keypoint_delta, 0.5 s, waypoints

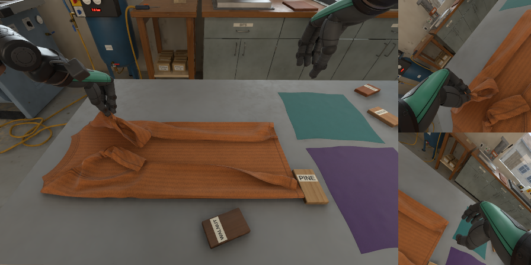R 238 177 378, 0 100 -1, 0 1 100, 40, tips 15 19 124, 21 74 125, 4 74 125, -13 75 122, -28 76 109. L -243 305 386, 0 100 0, -37 0 -93, 0, tips 15 -38 125, 22 -51 126, 4 -49 126, -13 -47 122, -28 -49 109. Base. Head 0 35. Camera 1246, 0 71 70, 100 0 0

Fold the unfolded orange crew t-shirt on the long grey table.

R500500500t500499501i500500500m500500500r500500500l500500501 L500547453500500500500501500t502478491i498512495m501507496r500499500l500499500 B500500500 E500499
